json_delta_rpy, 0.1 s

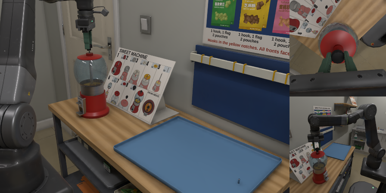R 526 364 327, 0 1 -100, -72 -70 -1, 30. Base. Camera -74 -699 560, 61 70 -37, 75 -66 0

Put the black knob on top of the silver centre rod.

{"arm": {"position": {"x": -0.2, "y": -1.1, "z": -0.2}, "grip": 0.19}}
